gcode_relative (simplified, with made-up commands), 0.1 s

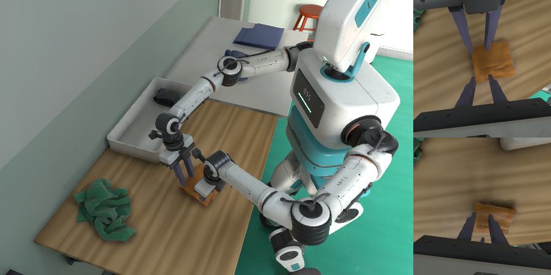R 537 15 844, -21 13 -97, -72 -69 7, 36. L 476 91 843, 4 -29 -96, -75 -64 16, 37. Base. Camera 623 746 1788, -15 -70 -70, -98 18 3

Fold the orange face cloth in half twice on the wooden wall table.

T1 G91 G1 X0.7 Y1.3 Z-0.3 A0.0 B0.0 C0.0 S36.1
T2 G91 G1 X0.9 Y0.9 Z-0.6
